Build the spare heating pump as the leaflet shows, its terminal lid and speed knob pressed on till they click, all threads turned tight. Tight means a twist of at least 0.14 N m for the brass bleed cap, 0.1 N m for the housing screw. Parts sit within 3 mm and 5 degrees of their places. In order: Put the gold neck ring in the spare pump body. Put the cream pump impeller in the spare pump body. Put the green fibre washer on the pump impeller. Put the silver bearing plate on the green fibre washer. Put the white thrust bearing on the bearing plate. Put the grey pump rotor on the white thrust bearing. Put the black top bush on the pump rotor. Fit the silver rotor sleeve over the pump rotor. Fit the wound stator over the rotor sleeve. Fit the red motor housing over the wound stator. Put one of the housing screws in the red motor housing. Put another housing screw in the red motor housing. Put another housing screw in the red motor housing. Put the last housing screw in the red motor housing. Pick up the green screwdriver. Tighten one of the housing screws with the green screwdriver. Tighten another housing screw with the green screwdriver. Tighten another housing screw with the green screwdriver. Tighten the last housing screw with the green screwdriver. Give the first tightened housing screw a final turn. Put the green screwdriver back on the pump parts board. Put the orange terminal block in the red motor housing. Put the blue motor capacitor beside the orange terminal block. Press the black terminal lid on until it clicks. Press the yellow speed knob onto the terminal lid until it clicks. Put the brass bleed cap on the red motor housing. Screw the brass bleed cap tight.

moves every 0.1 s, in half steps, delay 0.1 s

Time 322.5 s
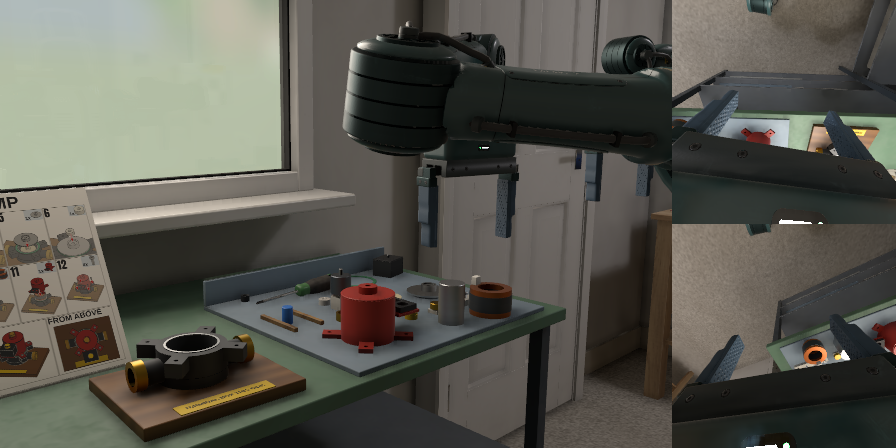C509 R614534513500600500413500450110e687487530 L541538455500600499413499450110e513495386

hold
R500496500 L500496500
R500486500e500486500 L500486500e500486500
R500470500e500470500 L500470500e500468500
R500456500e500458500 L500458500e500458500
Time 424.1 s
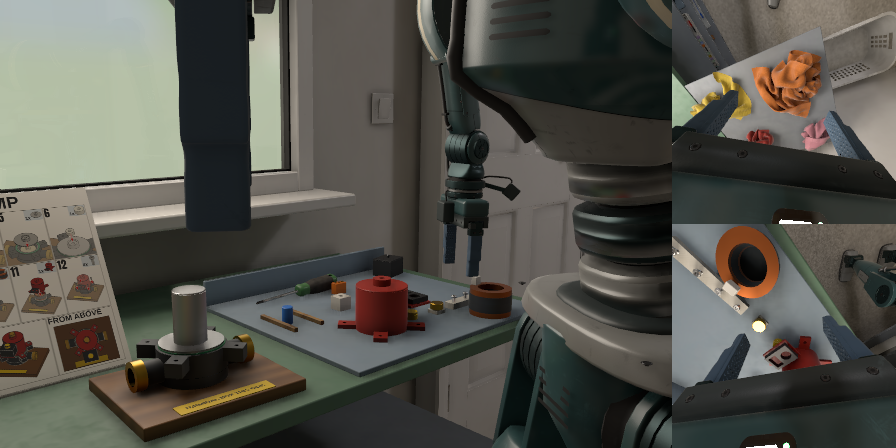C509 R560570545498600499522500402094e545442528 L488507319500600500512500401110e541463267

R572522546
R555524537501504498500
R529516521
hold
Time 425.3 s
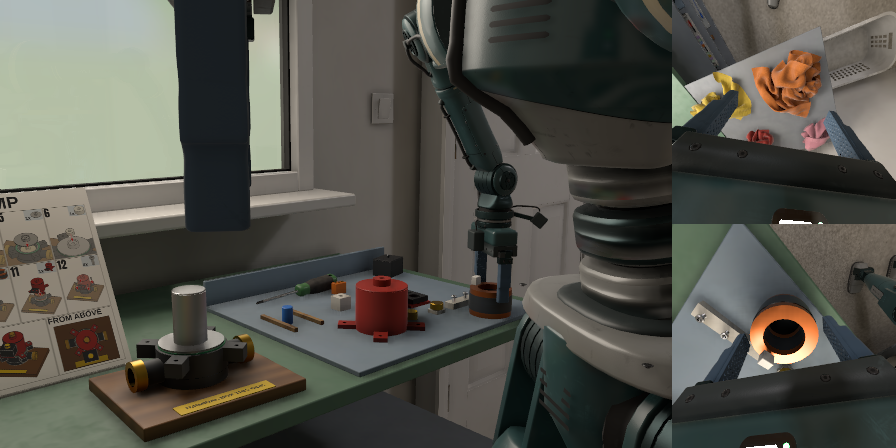C509 R575586554500600500518500402094e541466533 L488507319501600499512499401110e541463267

R500516500
hold
hold
hold
R500500500500500500477
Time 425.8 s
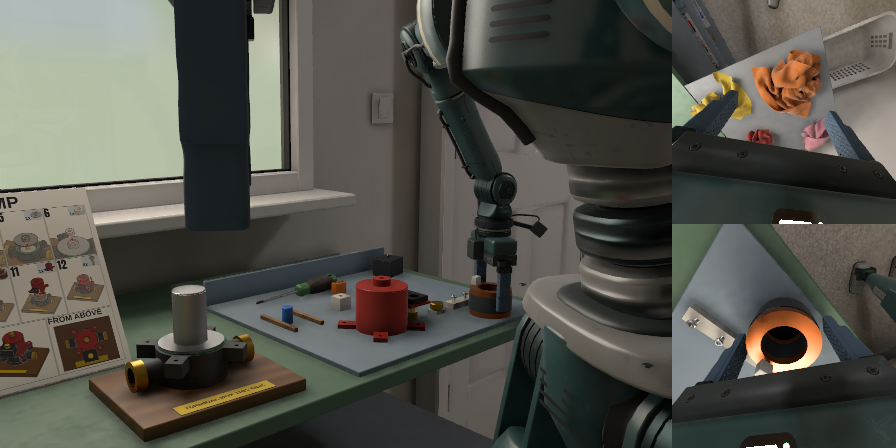C509 R575589554500600500518500402094e540470533 L488507319500600500512499401110e541463267

hold
hold
hold
hold
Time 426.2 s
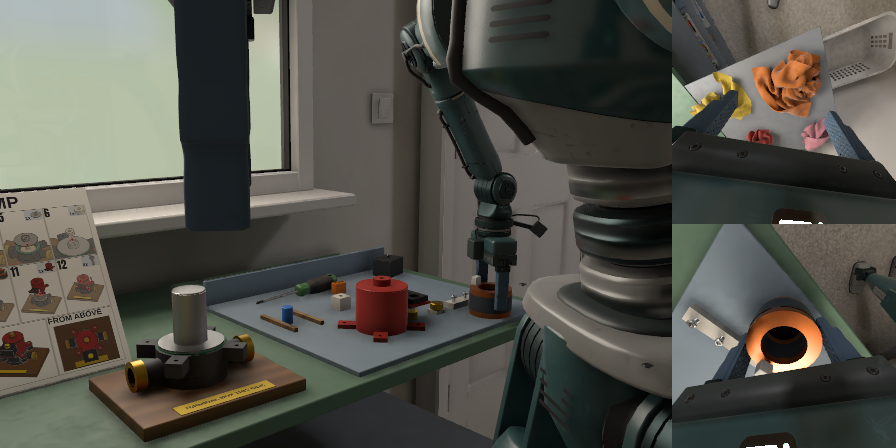C509 R575589554500600500518500402079e540470533 L488507319500600500512499401110e541463267

hold
R500496500
R500492500
R496478492500506500500
R489458480500512500500
R473444466500520500500
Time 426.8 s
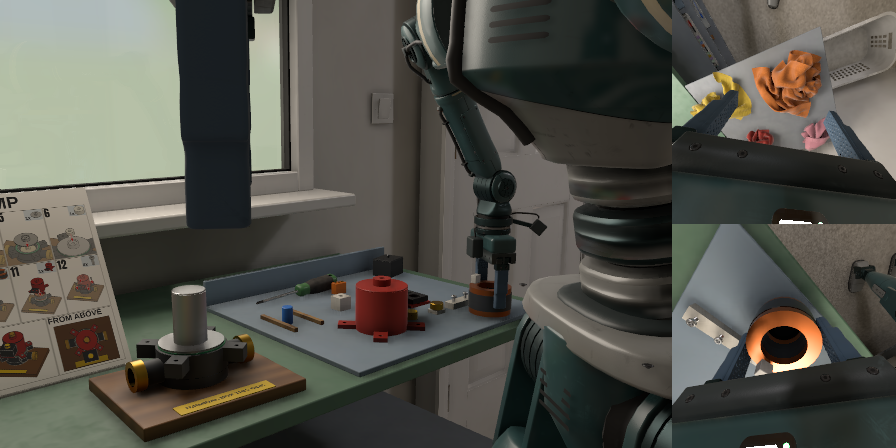C509 R574587553500600500515500401079e541469533 L488507319501600499512499401110e541463267

R451434451500528500500
R431438439500534500500
R421446434500534500500
R416456435499534502500
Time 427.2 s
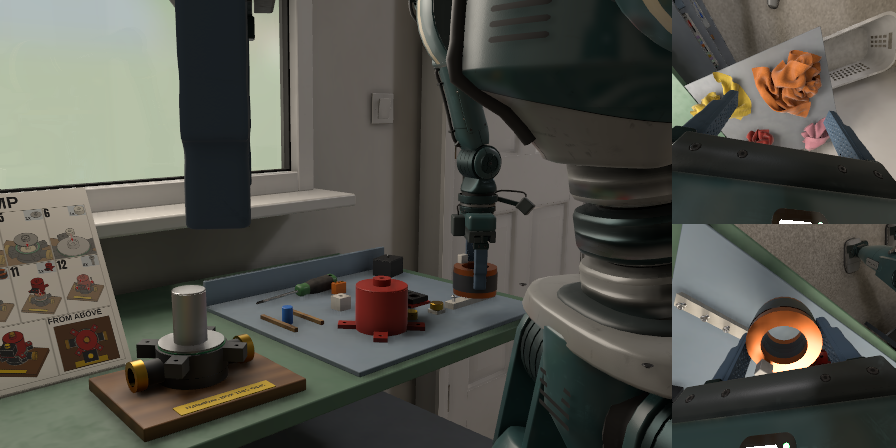C509 R563575542501600500494500400079e543450530 L488507319500600499512499401110e541463267

R416460438500534503500
R418464439500534500500
R416466435499534502500e581482486
R413466436499534502500
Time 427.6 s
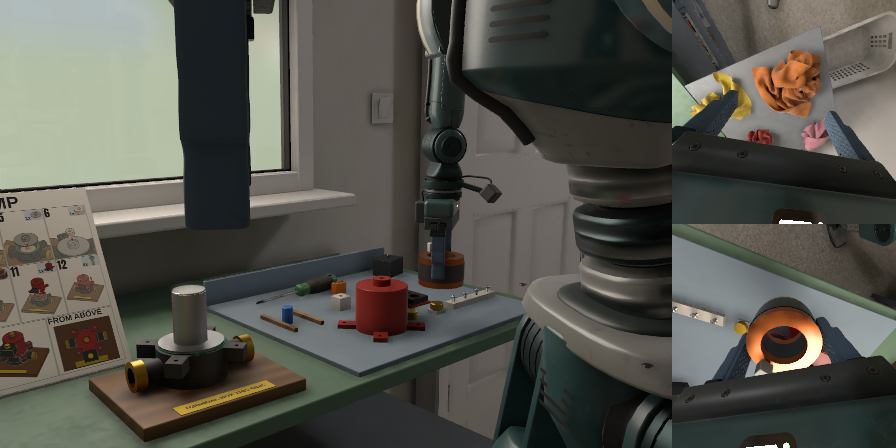C509 R545568530501600500469501405079e550438526 L488507319501600499512499401110e541463267

R407468437499534502500
R409470438500534500500
R406470436500536500500
R406470438500536500500e492542514
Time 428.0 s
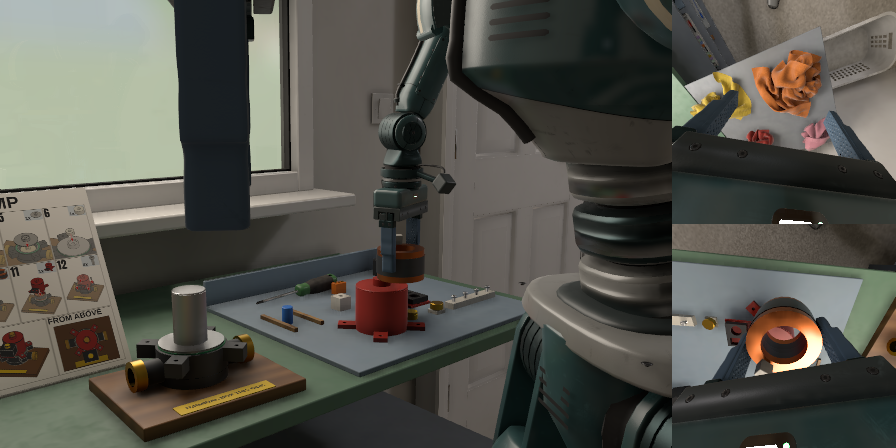C509 R526562516501600500446501416079e559440526 L488507319501600499512499401110e541463267

R405472437499536502500e480552518
R404474439499536502500e464558519
R405476440500536500500e452562520
R405476440500536500500
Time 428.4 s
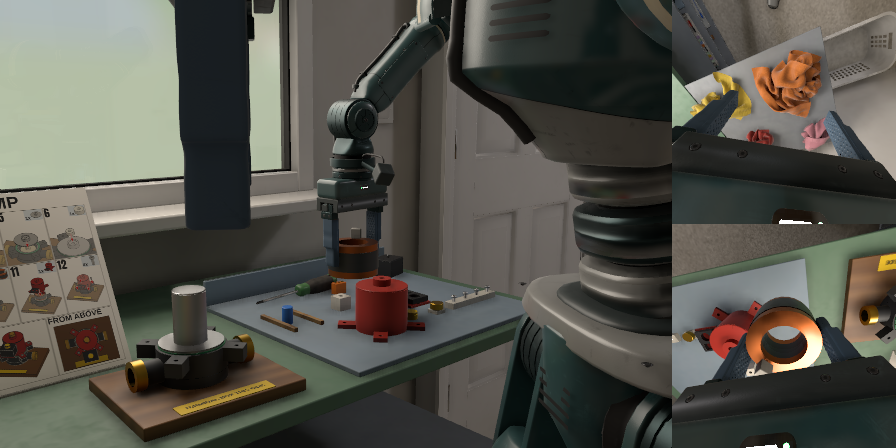C509 R505557503502600500426501433079e555450530 L488507319501600499512499401110e541463267

R404476439499536502500
R402480441499534502500
R403480443499534502500
R401482442499536502500
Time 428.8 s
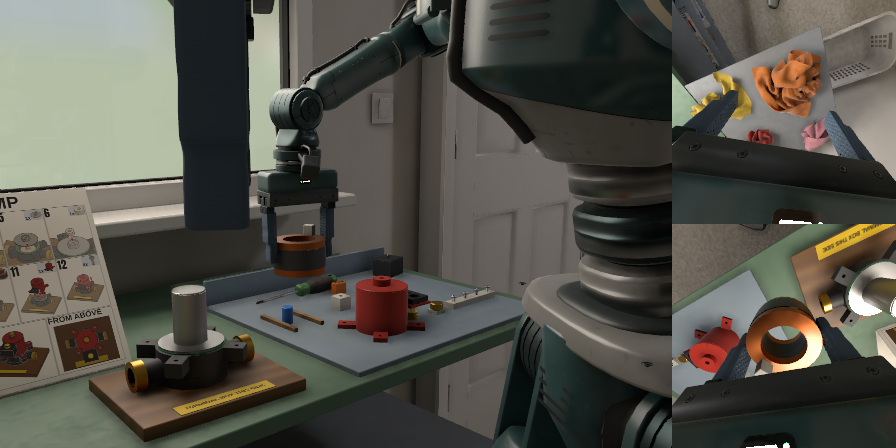C509 R485553491502600500411501455079e541464532 L488507319500600499512499401110e541463267

R400484444500536500500
R399488445500534500500
R401492449499534502500
R410500458499532502500
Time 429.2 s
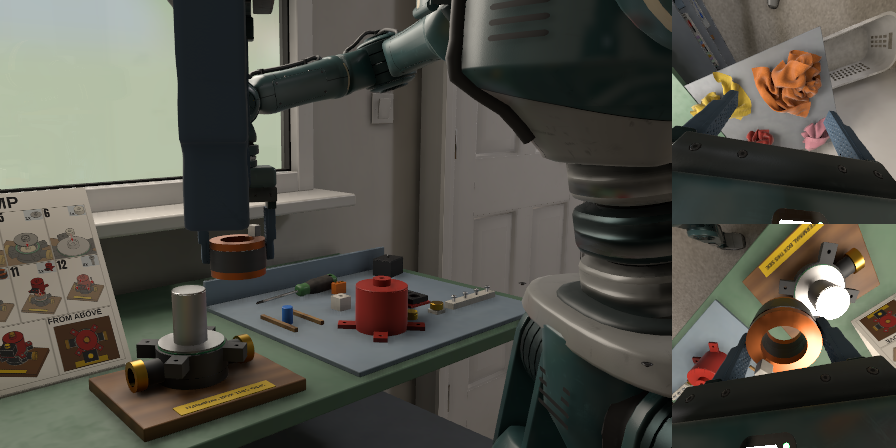C509 R463551479502600499402502479079e522479528 L488507319501600499512499401110e541463267

R430510475500526503500e441526466
R451512490500518503500
R477506498
R496498499500502500500
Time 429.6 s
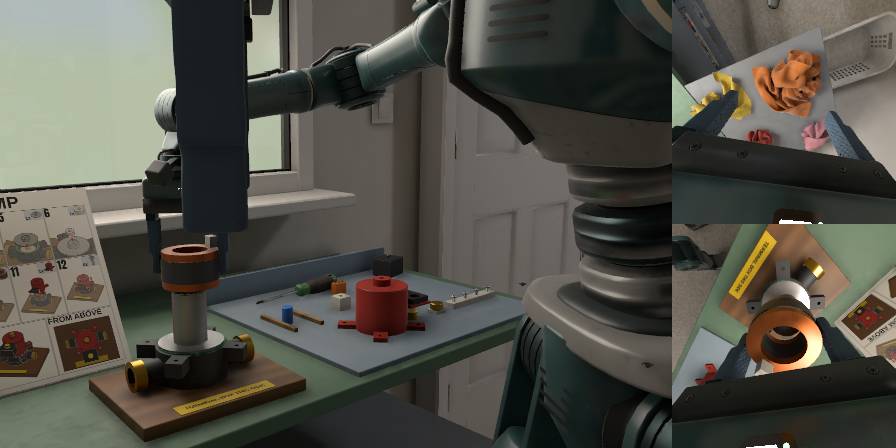C509 R450554474501600499400501496079e509486521 L488507319501600499512499401110e541463267

hold
hold
R500496500
R498500499500498500500
R500504497
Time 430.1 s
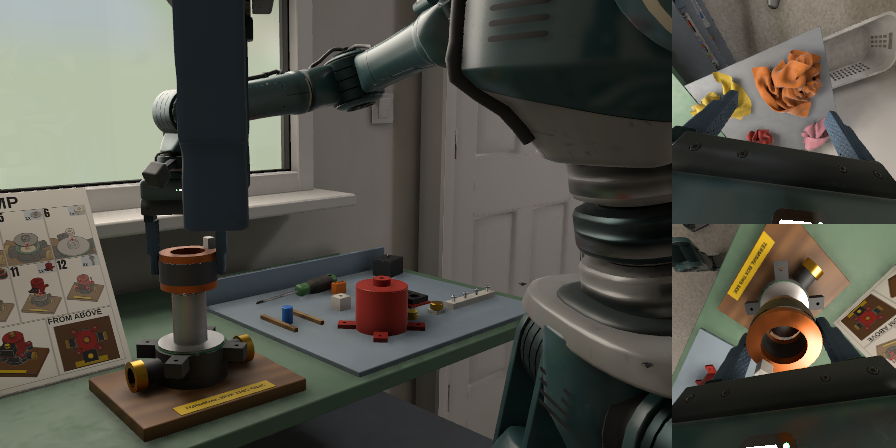C509 R450554474501600499400501496079e508487520 L488507319501600499512499401110e541463267

R500504497
R500504500
R502506501
R503506500
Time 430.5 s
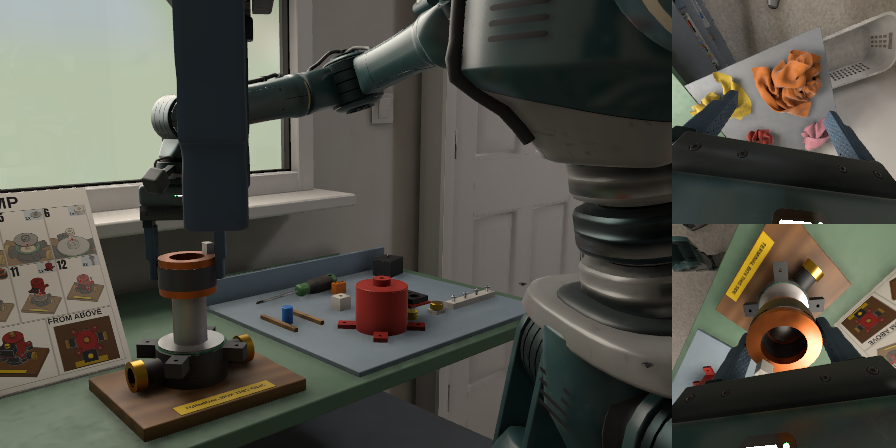C509 R449556474501600499400501496079e508488520 L488507319501600499512499401110e541463267

R501506498502500501500
R500504500
R500506500
R500504500
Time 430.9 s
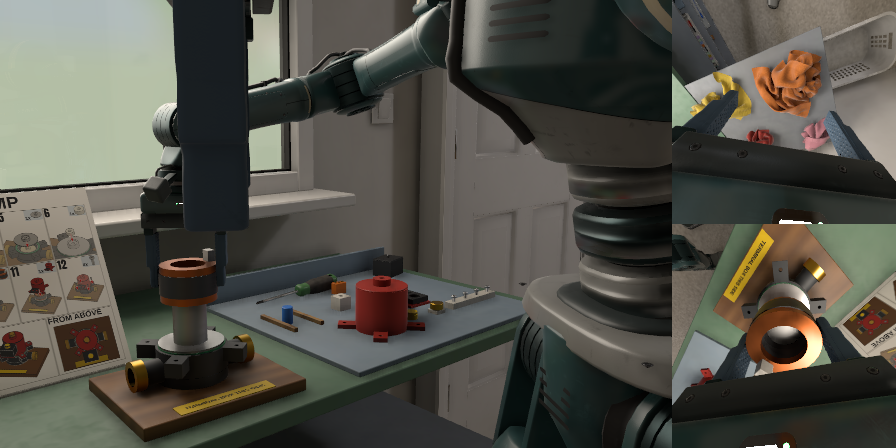C509 R450559474501600500400501496079e508488520 L488507319501600499512499401110e541463267

R501506498
R500504500
R500506500
R500506500
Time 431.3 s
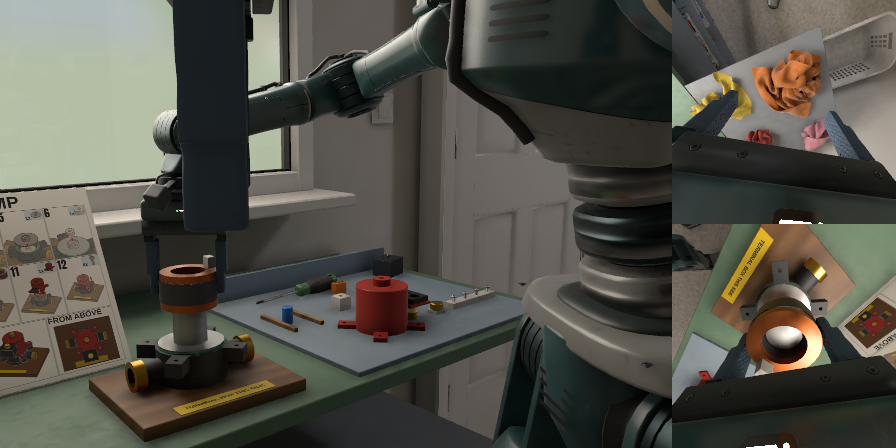C509 R450561474501600499400501496079e508489519 L488507319501600499512499401110e541463267

R501506498
R501504498
R501504498
R502506501
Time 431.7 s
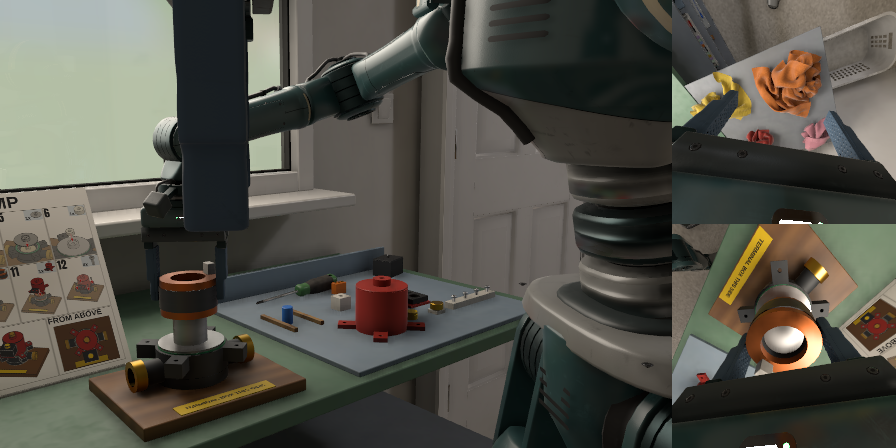C509 R450564474501600499400501496079e507490519 L488507319501600499512499401110e541463267

R502506501
R500504500
R500504500
R500506500
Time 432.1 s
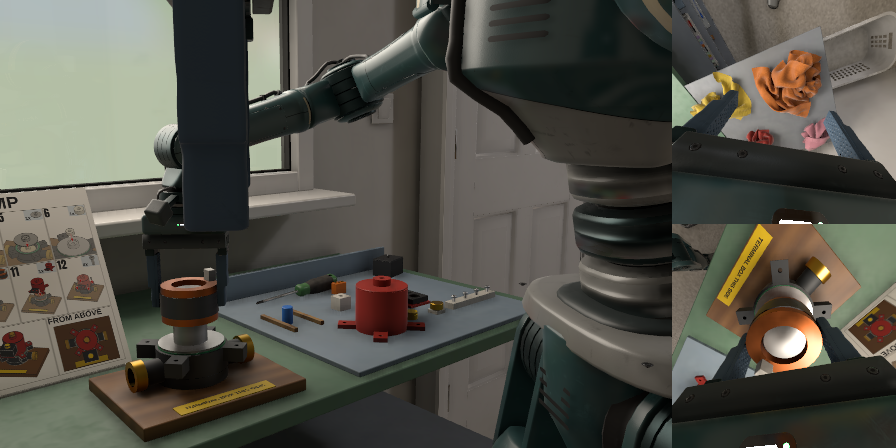C509 R450566474501600499400501496079e507491518 L488507319501600499512499401110e541463267

R501506498
R501504498
R501504498
R500506500
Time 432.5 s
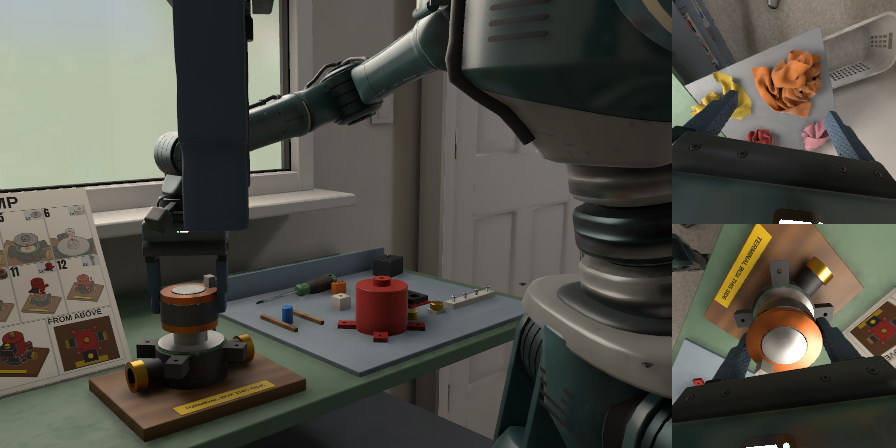C509 R450569474501600499400501496079e507492518 L488507319501600499512499401110e541463267

R500506500
R500504500
R501504498
R500506500
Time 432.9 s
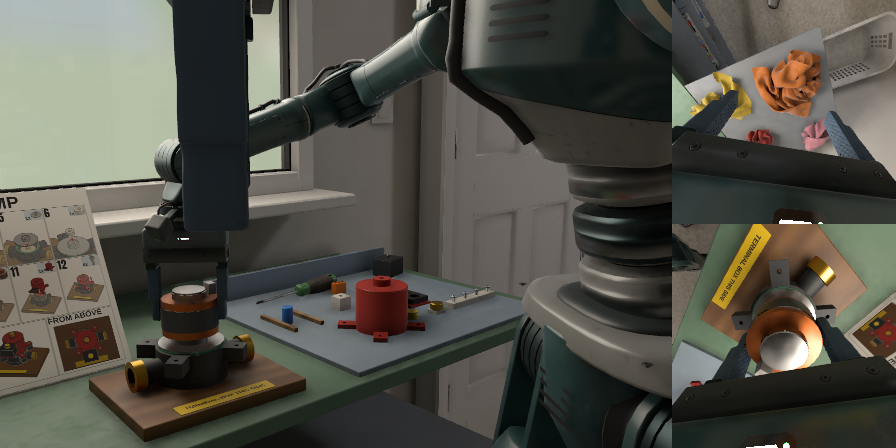C509 R450571474501600499400501496079e507493517 L488507319501600499512499401110e541463267

R500506500
R500504500
R503504500
R503504500
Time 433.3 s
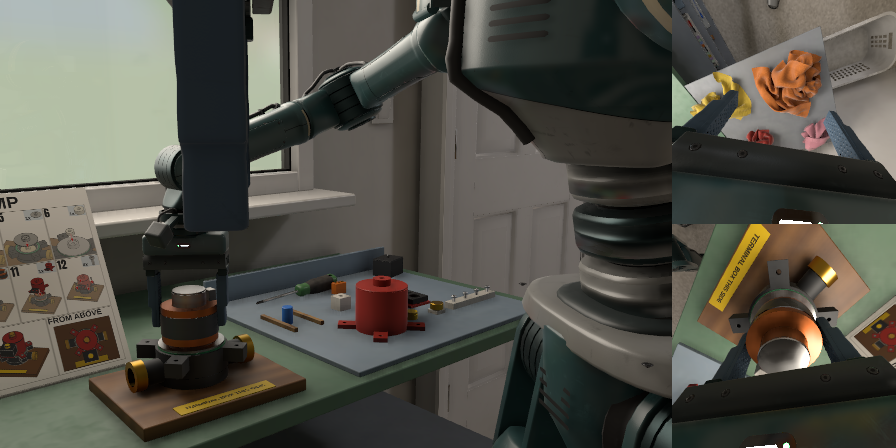C509 R450573474501600499400501496079e507494517 L488507319501600499512499401110e541463267

hold
hold
R500494500500500500500
hold
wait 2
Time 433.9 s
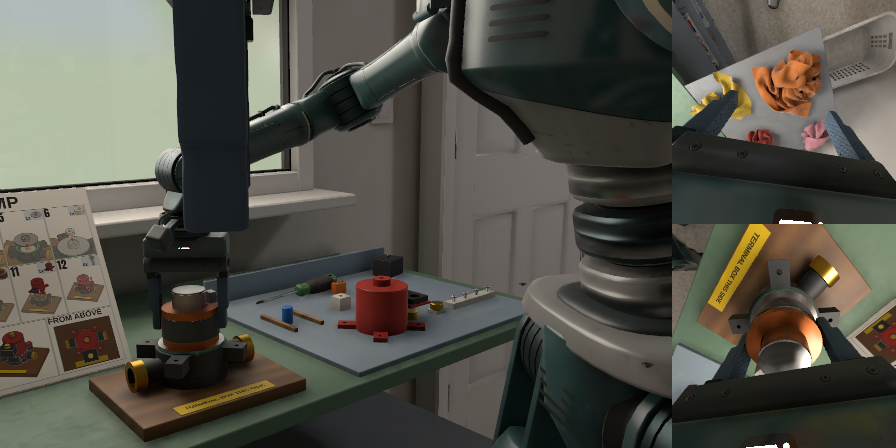C509 R450574474501600500400501496079e507494517 L488507319501600499512499401110e541463267

R500496500500500500527
R500500500
hold
hold
hold
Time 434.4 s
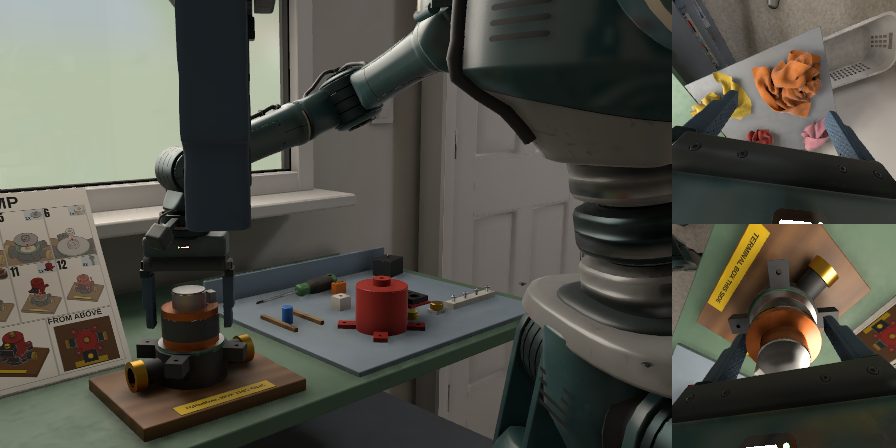C509 R450574474501600500400501496100e507494517 L488507319500600500512499401110e541463267

hold
hold
R501484498
R500458500
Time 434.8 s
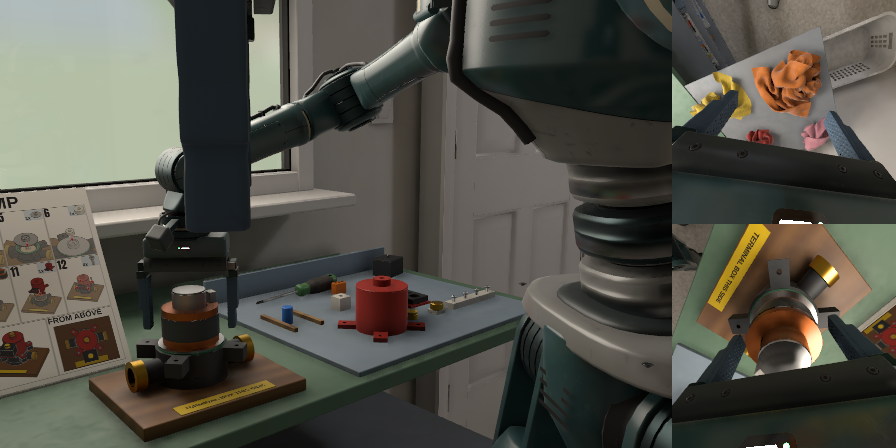C509 R450574474501600500400501496106e507494517 L488507319501600500512499401110e541463267

R500438500
R502434501498500499500
R515440510498492499500
R534452529500478500500
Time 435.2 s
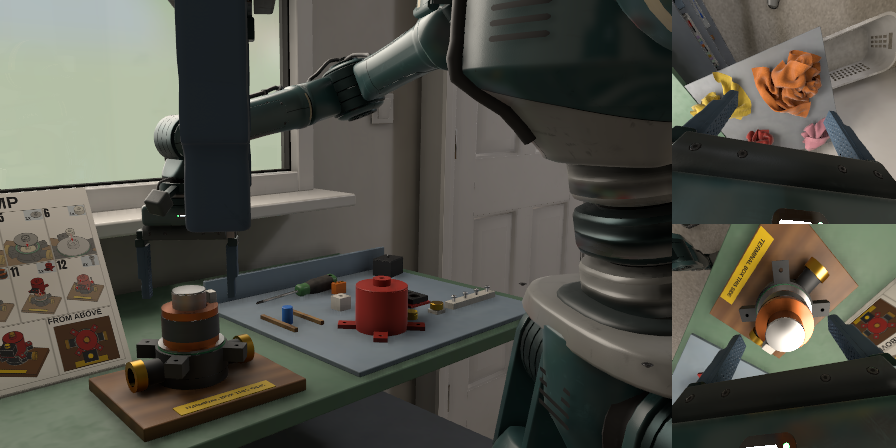C509 R450561474501600499400501495106e508490519 L488507319501600500512499401110e541463267

R553468543500468500500
R567482555500462500500
R572494558500462500500
R573500559500462500500
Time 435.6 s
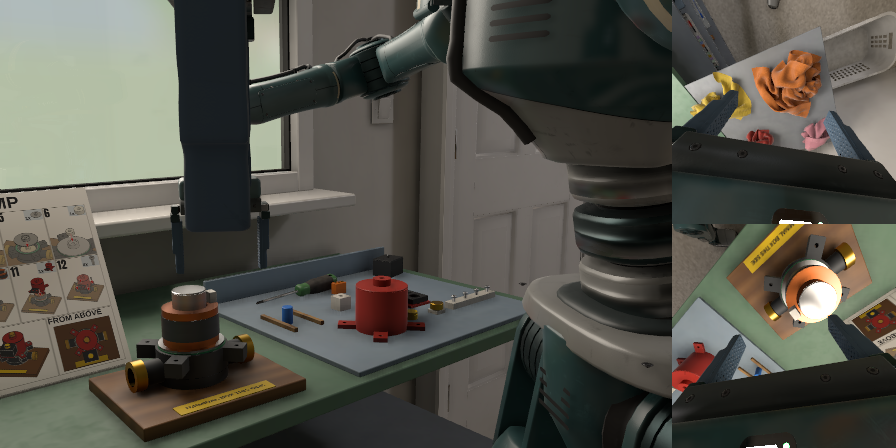C509 R462555484501600500404500471106e518482526 L488507319501600500512499401110e541463267

R573504559500462500500
R573506559500462500500
R573508559501462498500
R573508559501462498500
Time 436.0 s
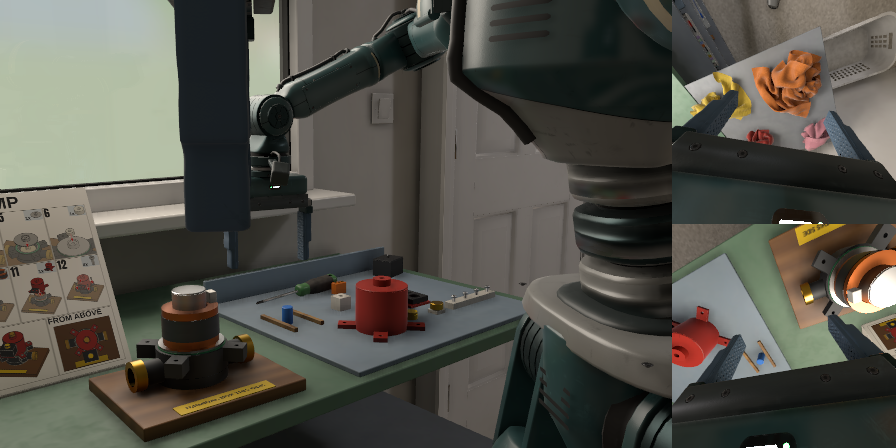C509 R477556497500600500416500446106e534470532 L488507319501600500512499401110e541463267

R573510559500462500500
R573512559500462500500e558446497
R572514561500462500500
R570516560500462500500
